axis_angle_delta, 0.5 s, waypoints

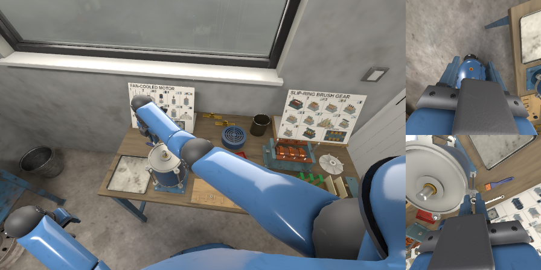R 633 98 269, 0 0 -100, 68 73 0, 12. L 333 442 224, 13 12 -98, 67 -75 0, 58. Base. Head -13 53. Camera 103 -17 953, 59 -13 -80, -22 -98 0

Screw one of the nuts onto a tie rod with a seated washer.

right position: -0.2 0.2 -0.4; rotation: 0.69 -0.14 0.71 0.7; gripper: 0.0
left position: 0.0 0.0 0.0
base: 0.0 0.0 0.0
head: 0.1 -0.1
